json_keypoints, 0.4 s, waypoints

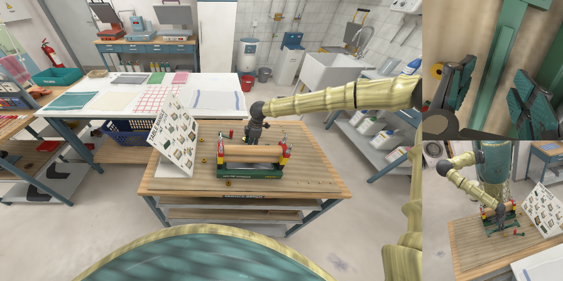R 750 -103 56, 0 0 -100, -99 -16 0, 56. Base. Camera 130 14 685, 69 12 -71, 18 -98 0
{"arm": {"points": [750.2, -102.4, 176.5, 787.4, -96.7, 56.3, 712.4, -108.7, 56.6]}, "base": [0.0, 0.0, 0.000]}

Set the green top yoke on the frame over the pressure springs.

{"arm": {"points": [745.3, -75.6, 153.6, 782.7, -69.6, 33.6, 707.6, -81.6, 33.7]}, "base": [0.0, 0.0, 0.001]}
